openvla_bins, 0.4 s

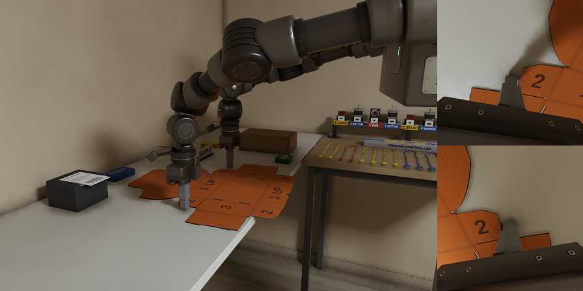R 42 72 1301, 1 97 24, 34 -22 91, 0. L -92 159 940, 0 97 23, 34 -22 91, 0. Base. Camera 1191, 0 -97 -23

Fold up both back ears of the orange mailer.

128 130 128 128 128 128 1 128 130 129 128 128 128 0 128 128 128
